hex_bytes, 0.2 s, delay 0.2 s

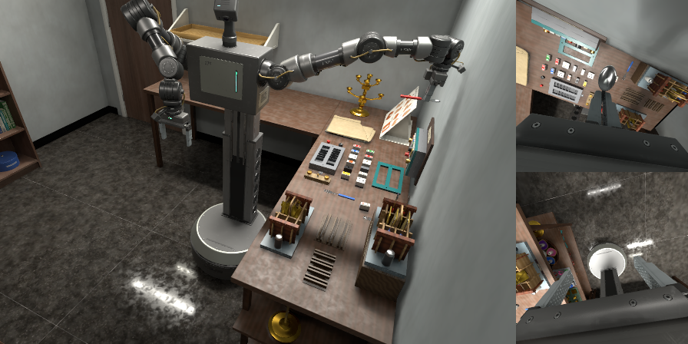R -293 694 1162, 1 100 1, -92 0 39, 110. L 739 509 1294, -4 100 3, -24 1 -97, 5. Base. Camera 1063, 3 58 81, 100 -6 0

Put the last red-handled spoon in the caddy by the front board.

7F37FA8067FE8018000008027FC801800800800FFF5CD7ED8E8
